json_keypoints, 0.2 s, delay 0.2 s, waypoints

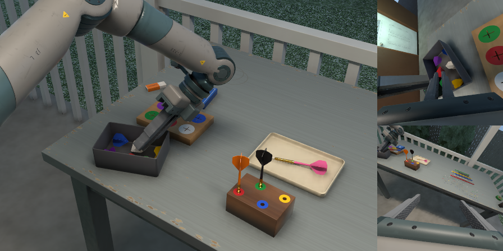R 638 -34 228, 41 70 -58, 90 -40 15, 128. L 317 678 56, -67 -23 -70, 43 66 -62, 10. Camera 446 -143 741, -2 79 -61, 100 2 0
{"right": {"points": [588.4, -118.2, 297.7, 571.1, -3.9, 217.0, 704.7, -63.5, 239.7]}, "left": {"points": [397.6, 705.4, 140.2, 323.3, 688.0, 46.4, 310.5, 668.2, 65.0]}}

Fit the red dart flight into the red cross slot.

{"right": {"points": [588.2, -118.4, 297.5, 571.1, -4.0, 216.9, 704.6, -63.7, 239.7]}, "left": {"points": [378.4, 698.9, 118.6, 304.1, 681.2, 24.9, 291.3, 661.4, 43.5]}}
